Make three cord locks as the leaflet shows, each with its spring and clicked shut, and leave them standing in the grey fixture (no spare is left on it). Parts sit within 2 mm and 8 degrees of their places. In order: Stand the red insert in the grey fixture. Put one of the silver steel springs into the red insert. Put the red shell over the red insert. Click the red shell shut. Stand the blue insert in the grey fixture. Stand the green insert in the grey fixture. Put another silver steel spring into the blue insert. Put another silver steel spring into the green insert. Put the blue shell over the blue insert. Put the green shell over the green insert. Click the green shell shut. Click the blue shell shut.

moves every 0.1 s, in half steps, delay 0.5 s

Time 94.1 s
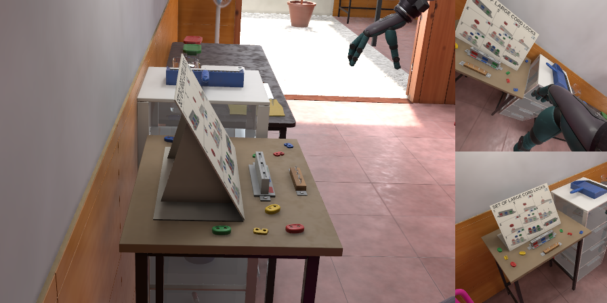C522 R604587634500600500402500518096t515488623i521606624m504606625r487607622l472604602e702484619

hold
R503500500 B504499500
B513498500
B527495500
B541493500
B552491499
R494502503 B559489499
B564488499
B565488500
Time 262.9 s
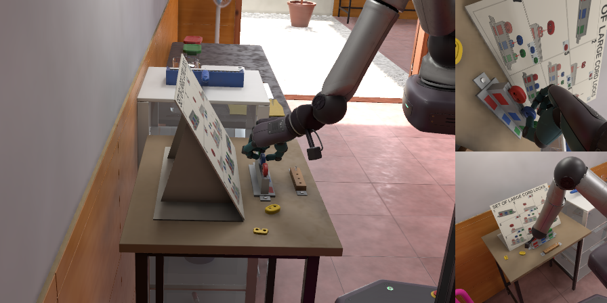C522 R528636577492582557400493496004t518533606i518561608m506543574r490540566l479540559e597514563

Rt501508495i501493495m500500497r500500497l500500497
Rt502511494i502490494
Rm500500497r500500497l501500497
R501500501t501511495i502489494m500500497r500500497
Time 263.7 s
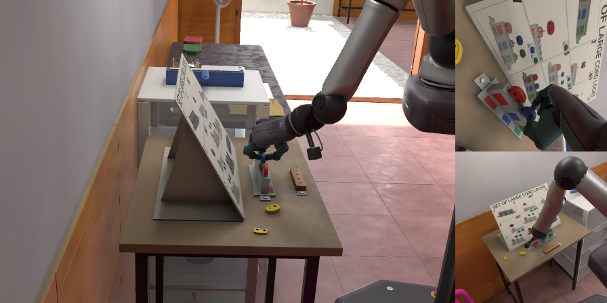C522 R528636577492582557400493496000t518535606i519556608m506543571r490540563l479540556e597514563

R501504501m500500497r500501498l500501498
hold
hold
R503500500m500501499r499501499l500501499
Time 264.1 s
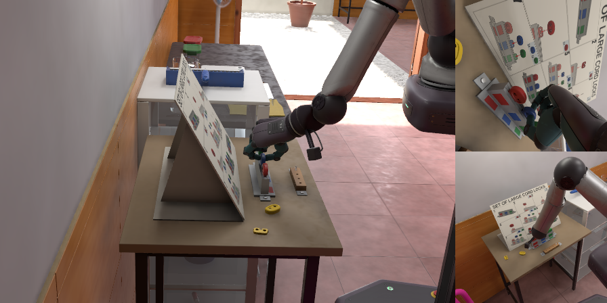C522 R528636577492582557400493496000t517535606i519556608m507543567r490540559l479540554e597514563

R504496501
R504494501
R504492501i502488493m500501499r500502499
hold
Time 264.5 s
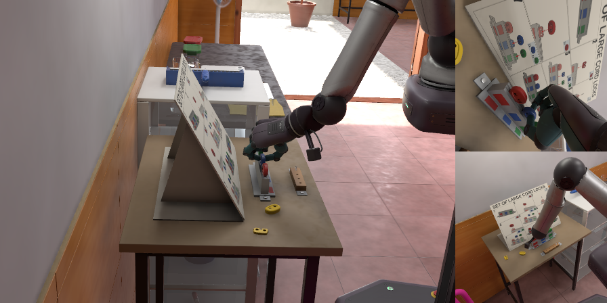C522 R528637577492582557400493496000t517535606i519556608m507543564r491541557l479541552e596515563

R501494501
R503496500
R504498499500498500500
hold
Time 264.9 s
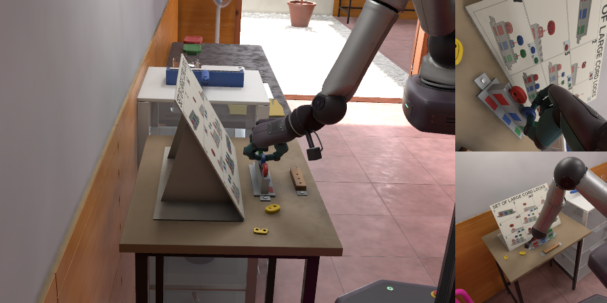C522 R528636577492582557400493496000t518535606i520556608m507545563r490542556l478542551e597514563

R504502499
hold
Rt501508496
Rt500503499i498496498
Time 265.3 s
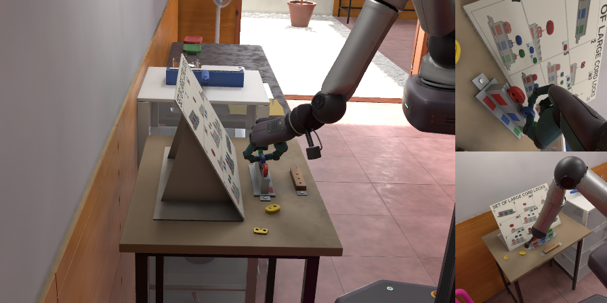C522 R528636578492582557400493496000t519535606i524556609m507545562r490543556l478542551e597514564

Rt500499500i500501500
Rt500497500i501503500
Rt500495500i502505500
Rt500492500i499510500m500499505r500498504l500498504
Rt499496500i495507499m500498507r500499504l500499503
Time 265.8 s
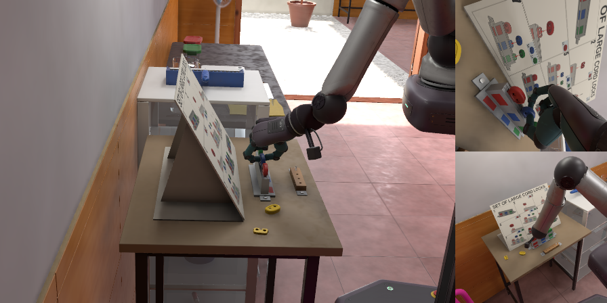C522 R528636578492582557400493496000t519535606i524556609m507545562r490543556l478542551e597514563

Rt499499500m500499508r500498507l501498506
Ri495500499m500500506
Rm500500504r500499505l500500503
Rm500500503r500500502l500500502
